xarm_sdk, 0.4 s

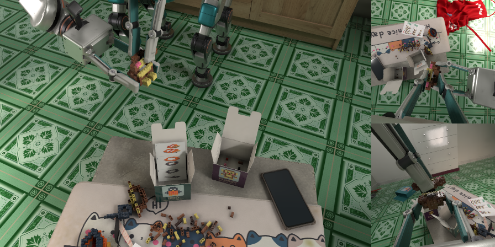R 681 229 305, 12 96 -26, 99 -12 0, 62. L 676 235 369, 31 -4 -95, -12 -99 0, 27. Camera 1101 532 748, -58 -27 -77, -42 91 -1
right.set_servo_cartesian([680.6, 228.9, 304.7, 179.9, -74.8, 83.0])
right.set_gripper_position(365)
left.set_servo_cartesian([676.0, 235.4, 369.1, 179.8, -18.5, -6.9])
left.set_gripper_position(162)

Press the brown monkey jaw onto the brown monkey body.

right.set_servo_cartesian([680.5, 229.1, 304.6, 179.9, -74.9, 83.0])
right.set_gripper_position(336)
left.set_servo_cartesian([674.8, 232.1, 359.6, 179.6, -19.2, -5.9])
left.set_gripper_position(128)
